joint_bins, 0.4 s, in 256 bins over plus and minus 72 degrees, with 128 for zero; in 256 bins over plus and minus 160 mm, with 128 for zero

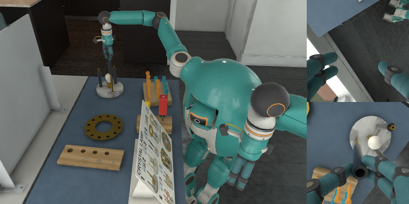R joints 89 135 -80 90 110 -93 76, 217 -671 281, -1 -3 -100, -16 -99 3, 10, tips 0 -14 144, 12 13 146, -12 13 146. L joints 127 92 -76 97 -63 115 -125, 399 356 413, 1 0 -100, -96 -28 -1, 60, tips 0 39 145, 12 -38 146, -12 -38 146. Torso joints 456. Base. Camera 829 515 933, -50 -62 -60, -79 62 2

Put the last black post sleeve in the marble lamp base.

127 128 121 132 128 137 128 0 128 125 130 128 132 129 128 132 130 128 128 128 128 128 128 128 122 128 128 128 128 128 128 128 128 128 128 128 128 128
